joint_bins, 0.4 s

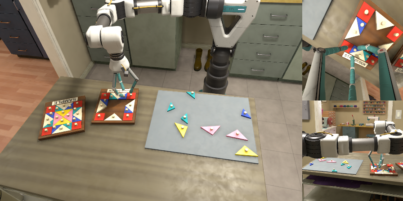R joints 102 78 -90 93 -89 97 -86, 490 -459 57, 0 0 -100, 18 -98 0, 37, tips 0 -25 199, 21 13 199, -22 12 199. Torso joints 288. Base. Camera 1143 -126 758, -65 -21 -73, -23 97 -7

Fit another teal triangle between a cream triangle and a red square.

144 115 114 166 138 125 179 55 128 128 128 128 128 128 128 128 128 126 128 128 128
